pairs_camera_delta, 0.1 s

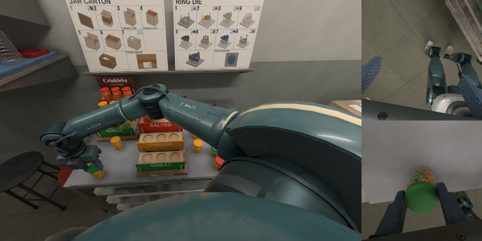R -356 194 493, 0 74 68, 99 -8 9, 43. L -396 177 38, 0 74 68, 73 -46 51, 110. Base. Head -43 42. Camera 550, 0 -74 -68

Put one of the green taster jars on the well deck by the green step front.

R: position x=+16 y=-19 z=-12 rotation rx=+0.0 ry=-7.1 rz=-6.5 grip=-4 | L: position x=+0 y=+0 z=+0 | base forward=+0 left=+0 turn_left=+0.0
